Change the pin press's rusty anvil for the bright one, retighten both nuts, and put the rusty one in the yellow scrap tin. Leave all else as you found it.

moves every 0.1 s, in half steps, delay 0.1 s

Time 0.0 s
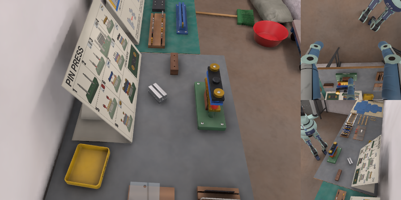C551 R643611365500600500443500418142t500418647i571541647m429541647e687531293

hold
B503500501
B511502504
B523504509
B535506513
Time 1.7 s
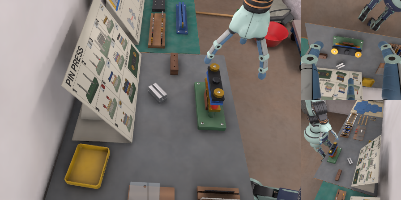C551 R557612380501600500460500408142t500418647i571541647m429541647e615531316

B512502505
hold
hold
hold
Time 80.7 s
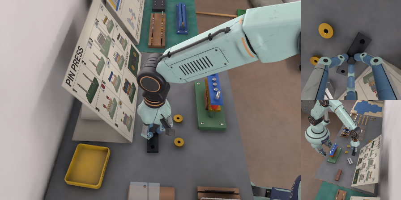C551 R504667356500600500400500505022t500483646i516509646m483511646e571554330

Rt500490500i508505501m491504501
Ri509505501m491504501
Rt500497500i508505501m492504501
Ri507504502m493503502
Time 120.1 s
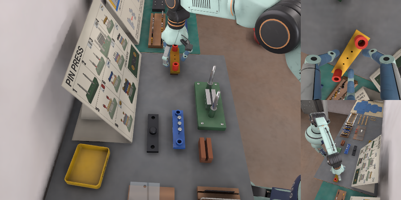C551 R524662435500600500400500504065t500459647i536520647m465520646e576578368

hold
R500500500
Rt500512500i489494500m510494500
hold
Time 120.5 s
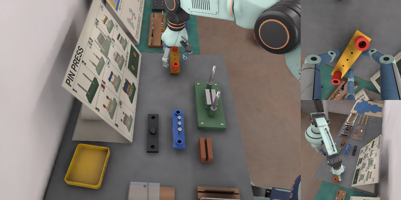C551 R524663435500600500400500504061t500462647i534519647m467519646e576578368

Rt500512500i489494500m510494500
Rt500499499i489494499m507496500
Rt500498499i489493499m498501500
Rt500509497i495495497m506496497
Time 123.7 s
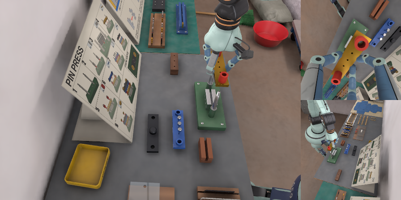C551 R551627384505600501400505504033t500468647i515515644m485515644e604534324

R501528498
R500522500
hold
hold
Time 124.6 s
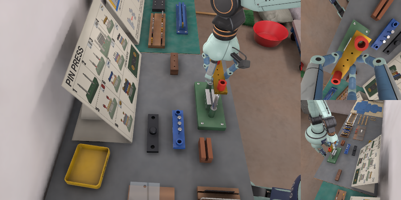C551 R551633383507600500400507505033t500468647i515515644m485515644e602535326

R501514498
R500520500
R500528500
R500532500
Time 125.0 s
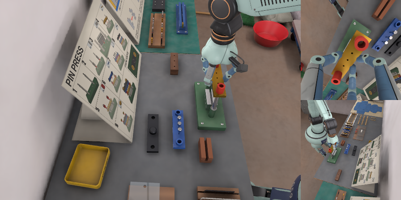C551 R551638383507600500400507505033t500468647i515515644m485515644e600536328

R500534500
R500536500
R500536500
R500534500
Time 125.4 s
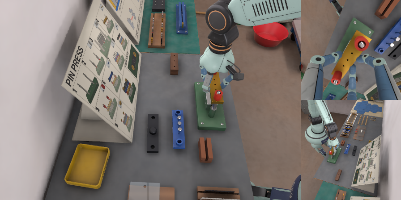C551 R551646383507600500400507505033t500468647i515515644m485515644e598538330

R501530498
R501526498
R500518500
R500514500
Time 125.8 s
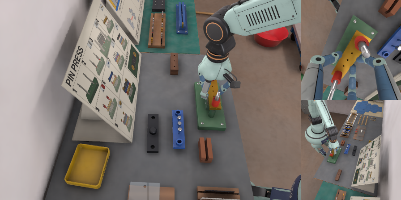C551 R551653383507600500400507505033t500468647i514515644m485515644e595539333

hold
R501500498
hold
R500500500
R500502500t500513496i495493497m505493497
Rt500505499i498497499m502498499
Rt500499500i501500500m499500500
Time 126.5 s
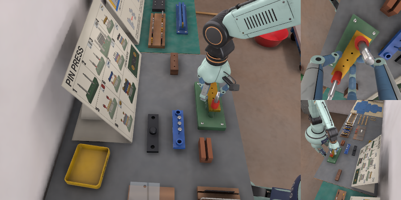C551 R551654383507600500400507505034t500467647i514515644m485515643e595539333

R500502500t500497500i503501500m497501500
Rt500495499i505502500m495502500
Rt500488499i519507502m482506502
Rt500492500i521506503m480506503
Rt500497500i515504502m486504502
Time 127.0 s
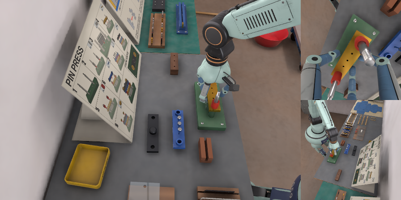C551 R551654383507600500400507505059t500457647i529520646m471520645e595539333

Rt500502500i506500501m494501501
hold
hold
hold
R500478500
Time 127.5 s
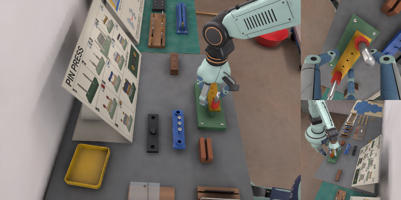C551 R551654383507600500400507505066t500459647i535520646m465521646e595539333

R500452500
R500420500
R500398500
R500392500
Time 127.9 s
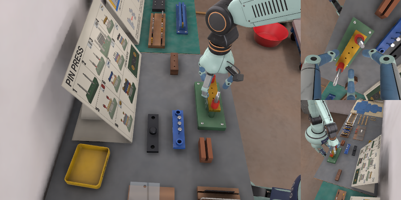C551 R551638383507600500400507505065t500459647i535520646m465521646e601536327

R499402497500500500500
R491428491499500502500
R479464480499500502500
R458508464499500502500
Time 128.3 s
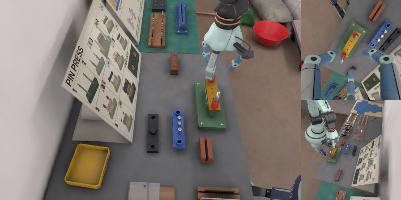C551 R549623381506600500400506505065t500459647i535520646m465521646e605533323

R441542450500498504500
R434564442500498504500
R431576438499498506500
R432584441
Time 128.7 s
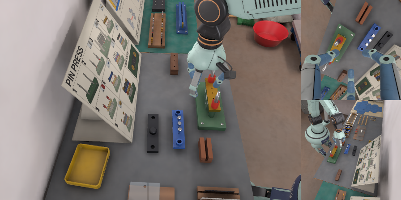C551 R535635369503600501400503504065t500459647i535520647m465521646e599536324

R439584445498500504500
R447582451498500504500
R461572463500498504500
R477562479
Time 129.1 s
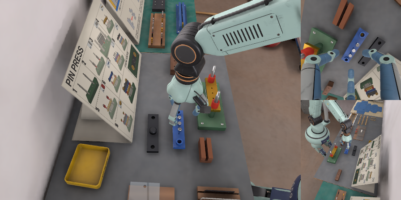C551 R523652358501600500400501503065t500459647i535520647m465521646e588541327

R490548493
R496526498
R500510500499500502500
hold
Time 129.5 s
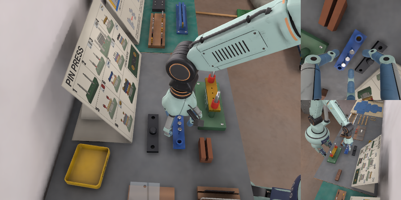C551 R522659357501600500400501503065t500459647i535520647m465521646e584543328

hold
R500516500
R500532500
R500536500499502502500
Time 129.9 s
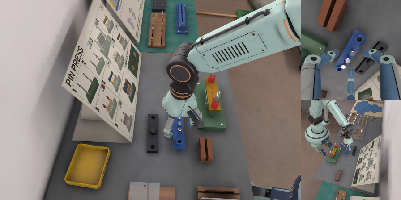C551 R522662357500600500400500503065t500459647i535520647m465521646e583545328

R500528500
R500514500
hold
hold
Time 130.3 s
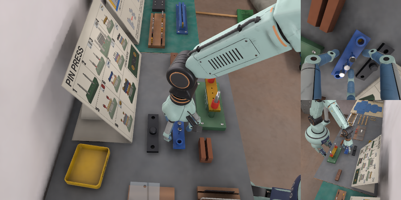C551 R522666357500600499400500504065t500459647i535520647m465521646e581546329

Rt500512500i490494500m510494500
hold
Rt500513500i490494500m510494500
R500500500t500500499i490494500m510494500
Rt500499499i501500500m510493500
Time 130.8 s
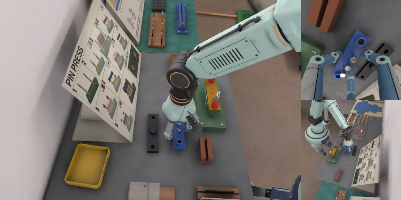C551 R522666357500600499400500504046t500468648i526516647m474516647e581546329

Rt500505499i499498499m502497500
Rt500513497i494495497m503496497
Rt500518495i486490494m508493494
Rt500520493i483488492m513489492
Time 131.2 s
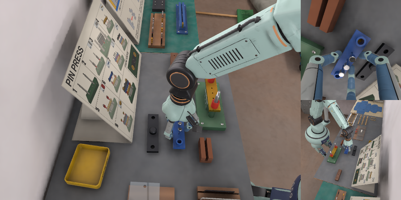C551 R522666357500600499400500504042t500468647i523515646m478515647e581546329

Ri486487493m512488493
Rt500518494i492488495
Ri495488496m507488496
Ri495487496
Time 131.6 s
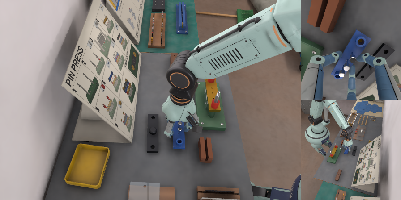C551 R522666357500600499400500504035t500468647i517514645m482514644e581546329

Ri490490494m510490494
hold
R500498500502500496500
R498496499500500491500
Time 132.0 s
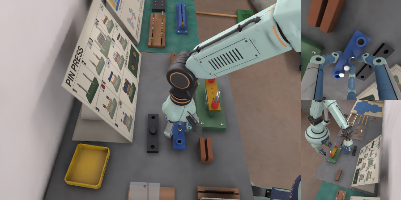C551 R522666357500600500400500504033t500468647i515514644m484514644e581546329

R498488499499500488500i493489496m507490496
R499474502
R504462502
R506450506
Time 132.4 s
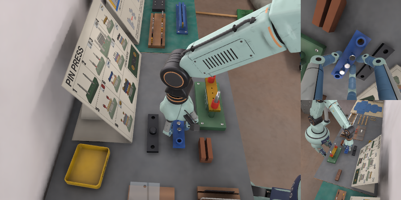C551 R522663357506600500400506504033t500468647i514515644m485514644e581546329

R515440515i494488495m506489496
R529432527
R542428536
R550426543
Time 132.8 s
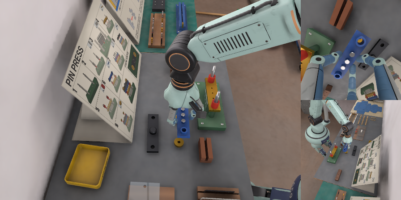C551 R527650362505600500400505504032t500468647i514514644m485514644e590540327

R554424547
R554428547i495487495m505488495
R555430550
R557432551
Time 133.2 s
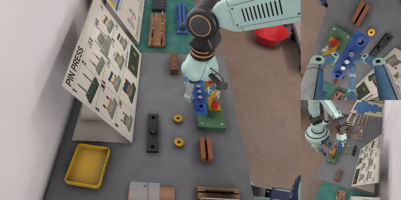C551 R538634372505600499400505504032t500468647i514514644m485514644e600535325

R551442545501502498500i493490495m507491495
R541452538
R532470529
R521488520
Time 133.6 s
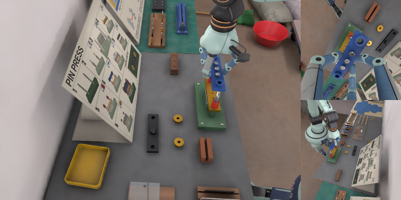C551 R549622381505600500400505505032t500468647i514514644m486514643e605533323

R512512511
R504534505
R502542501
R500536500500502500500m505490496
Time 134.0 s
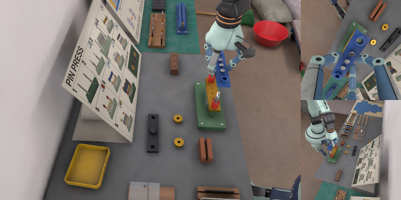C551 R551627383506600500400506505032t500468647i514514644m486514643e604534325

R498522499
R500508500
R500500500
hold
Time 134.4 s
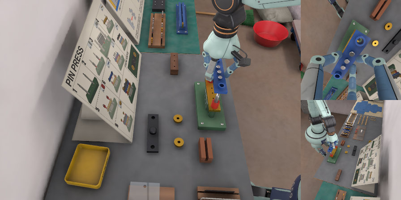C551 R551631383505600499400505506032t500468647i514514644m486514643e603534326

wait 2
R500502500499500497500
R500506500497500496500
R498508499497500496500
R500508500
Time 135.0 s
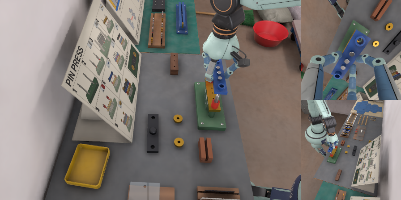C551 R551633383507600498400507505032t500468647i514514644m486514643e602535327

R500510500
R500514500
R500522500
R500526500
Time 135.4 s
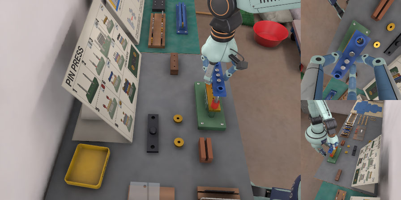C551 R551636383508600498400508505031t500468647i514514644m486514643e600536328

R500526500
R501524498t500519493i494489495m504489496
R501520498
R500516500
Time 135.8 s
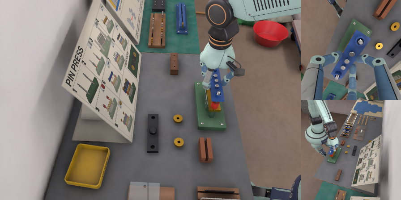C551 R551642383508600498400508505031t500468647i513514643m486514643e599537330

R502514501
R502512501i494490495m506491496
R500506500
hold
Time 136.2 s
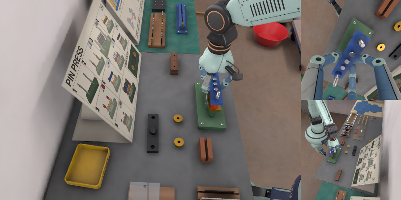C551 R551645383508600498400508505031t500468647i513514643m486514643e598538331

hold
R500502500t500514495i495493497m505493497
Rt500505499i498497499m502497499
Rt500499500i501500500m499500500
Rt500497500i503501500m497501500
Rt500495499i505502500m495502500
Rt500489499i519507502m481507502
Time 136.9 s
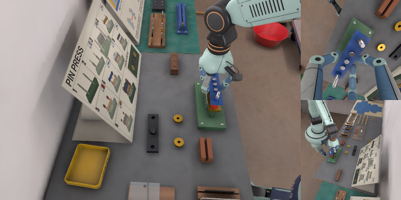C551 R551645383508600498400508505036t500465647i514516643m485516643e598538331

Rt500492499i522507503m479506503
Rt500497500i516504503m485504503
Rt500502500i507501501
Rm498500501
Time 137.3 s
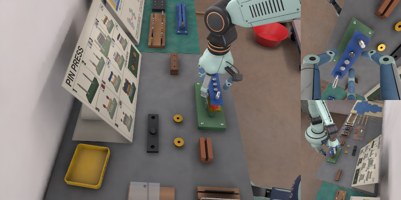C551 R551646383508600498400508505066t500457647i535521646m466521646e598538331

Rm499499500
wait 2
R500480500
R500460500
R496446495t500507499i492495499m508495499
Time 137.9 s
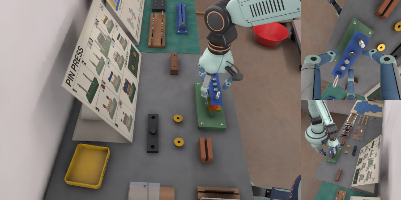C551 R551643383507600498400508505066t500459647i535521646m465520646e599537329

R487446491t500505500i497497500m504498500
R466468479t500503500i498498500
R441494466499500502500t500512497i486492496m514492496
R421520453500500504500t500503500i498499500m502499500
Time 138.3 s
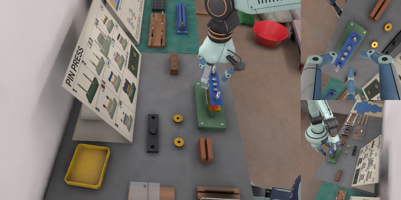C551 R546634380507600498400508505055t500464646i531518646m469518646e599536327

R410536447t500509498i490494497m510494497
R411546446500498504500t500499502i503501502m497502502
R411552446501498507500t500507499i491495498m509495498
R413554447501500507500t500500501i501501502m498501502
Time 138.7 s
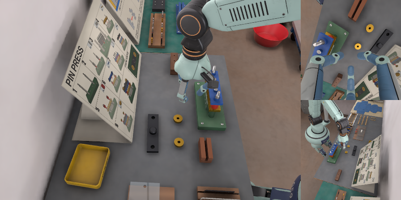C551 R526642368505600499400505505039t500471646i524514645m476514645e589541329

R416556448502500505500t500509497i490494496m511494496
R424558455502500505500t500500501i502501502m498501502
R440554463t500508497i490494496m511494496
R459546476t500496502i504502503m496502503
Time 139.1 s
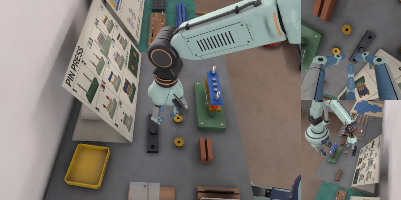C551 R509654358502600500400502505028t500477645i519511644m481511645e577549329

R477534488500500504500t500497502i504502502m496502502
R492518494
Ri503502501
R500502500
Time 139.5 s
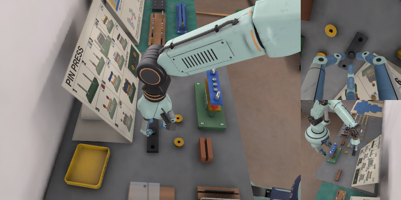C551 R505660355500600500400500505034t500474647i521512646m479512646e574551329

hold
hold
hold
R498514504498496499500
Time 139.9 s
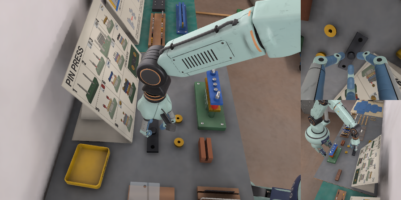C551 R505660355500600500400500505035t500474647i522513646m478512647e574551329

R497528505498492499500
R498530504
R500524500
R501514498
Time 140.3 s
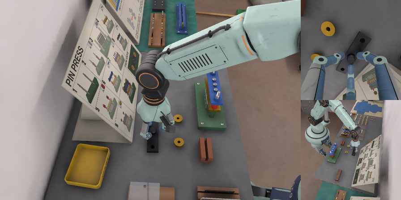C551 R504666356501600499400501501035t500474647i522513646m478512647e571554330

hold
R500502500
Rt500506500i496498501m504498501
Ri496498500m504498500
Rt500506500i496498500m504498500
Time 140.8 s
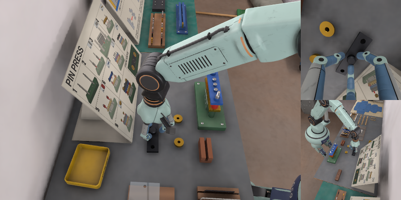C551 R504666356500600500400500501031t500477647i521512647m479512647e571554330

Rt500506500i495497500m505497500
Rt500506500
Rt500506500i496497500m504498500
Rt500505497i494496497m506497497
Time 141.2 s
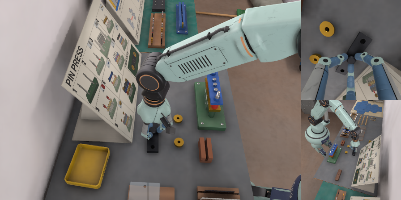C551 R504666356500600500400500501021t500483648i517510647m484510647e571554330

Rt500515491i482489489m518490489
Rt500524485i472483479m528484479
Rt500526484i469482477m530482477
hold
R500498500
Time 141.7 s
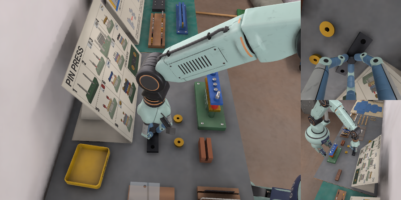C551 R504667356500600499400500501017t500485646i515509646m486509645e571554330

R500486500
R504470502
R518452509
R535440519
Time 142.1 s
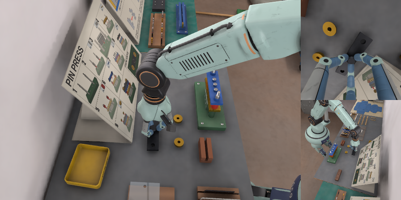C551 R506661357501600500400501501017t500485646i515509646m486508645e574551330

R552432530
R566430538500502500500
R573434541
R576438541
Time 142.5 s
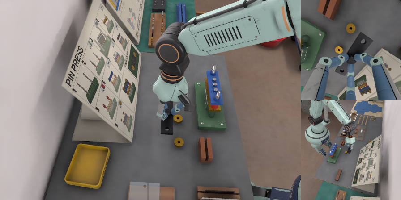C551 R519647364500600499400500502017t500485646i515509646m485508645e587542329

R575440542501502498500
R578438544
R578442544
R577444543501502498500
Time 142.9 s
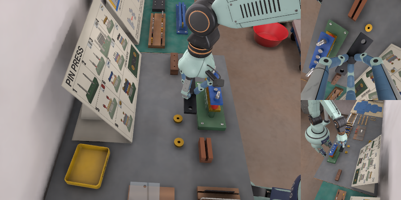C551 R536634374500600500400500503017t500485646i515509646m485508645e599536325

R571448540
R566456538
R554468531i471481477
R541482522
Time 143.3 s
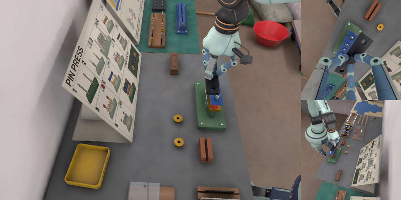C551 R551625382500600500400500504017t500485646i515509646m485508645e607533322

R521504511500502500500
R507518504
R499514502501500498500
hold
